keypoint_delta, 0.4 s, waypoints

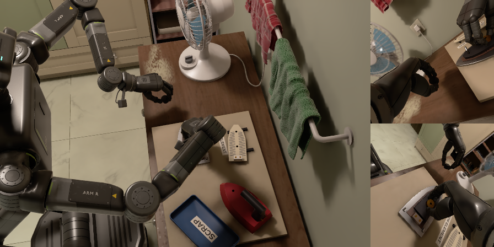R -59 1291 831, 0 100 0, -50 0 87, 20, tips 15 29 124, 24 64 125, 6 64 125, -10 42 58, -22 41 53. L -159 1271 1013, 37 93 8, -91 37 -19, 19, tips 15 -30 124, 24 -63 125, 7 -64 125, -10 -43 56, -22 -41 51. Camera 1343, -5 82 58, 100 6 0

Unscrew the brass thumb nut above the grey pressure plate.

R500500500498500504501501496t500499500i500500500m500500500r500500500l500500500 L500500500513494503486505497t501493498i499503499m500505498r500501501l500500500
